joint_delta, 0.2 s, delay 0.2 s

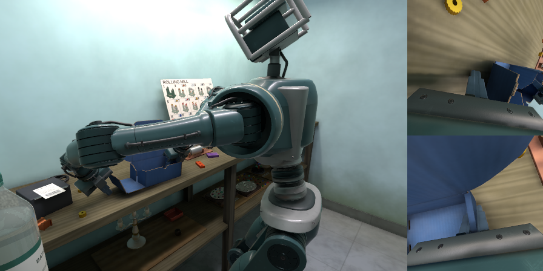R joints 91 19 -118 107 -133 73 -59, 484 -61 22, 55 -8 -83, -26 -96 -9, 9. L joints 83 46 -107 70 128 -54 -5, 553 226 17, 7 -55 -83, -23 -82 52, 0. Torso joints 408. Base. Camera -116 735 449, 45 -85 -27, -89 -46 0

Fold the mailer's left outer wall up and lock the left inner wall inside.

R490507496505468493525491 L508489480530494533530501 T502 B500500500
